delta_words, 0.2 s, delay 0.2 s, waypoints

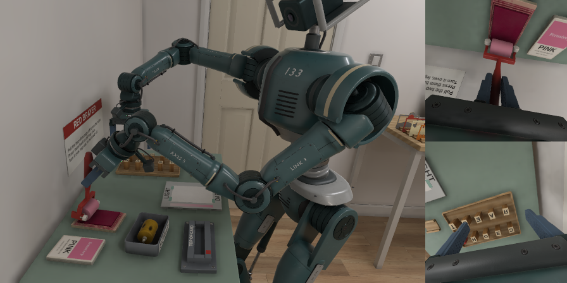R -248 411 971, 0 100 0, -100 0 4, 110. L -282 394 682, -64 76 8, -12 1 -99, 18. Base. Camera 520, 3 37 93, 100 -7 0

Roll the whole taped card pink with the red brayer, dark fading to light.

R right 0 tipnear 1 L right 19 up 11 near 3 tipnear 1 tipright 1 close 18 B500500500
